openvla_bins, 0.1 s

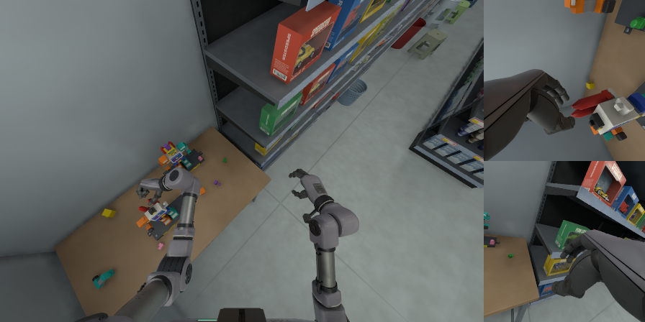R 215 95 668, -29 8 95, -7 -100 7, 50, tips 15 15 124, 23 79 125, 5 79 125, -11 40 66, -27 37 60. L -417 167 709, -53 82 21, 78 57 -26, 34, tips 15 -22 124, 23 -71 125, 5 -71 126, -11 -40 66, -27 -37 60. Base. Head 0 66. Camera 980, 0 -41 -91

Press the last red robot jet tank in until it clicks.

128 128 128 128 128 128 132 128 128 128 128 128 128 128 128 128 128 128 128 128 128 128 128 128 127 146 136 118 90 128 128 128 128 128 128 128 128 128 128 128 128 128 128 128 128 128 128 128 128
